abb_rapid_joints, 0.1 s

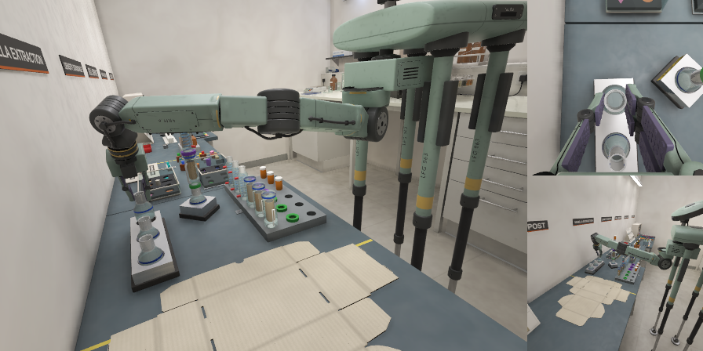R joints -22 104 99 50 52 82 64, 897 -133 913, -1 -40 -91, -100 0 0, 28. Torso joints 608. Base. Camera 831 650 1200, -34 -87 -36, -91 40 -8
MoveAbsJ [-22.1,104.4,98.9,50.0,51.9,82.1,64.1], vmax, fine, tool0;
g_MoveTo 28.3;
Set_torso [608.4];
Set_base [0.0,0.0,0.0];

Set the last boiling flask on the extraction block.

MoveAbsJ [-22.1,104.0,99.0,50.3,52.1,81.6,64.1], vmax, fine, tool0;
g_MoveTo 25.1;
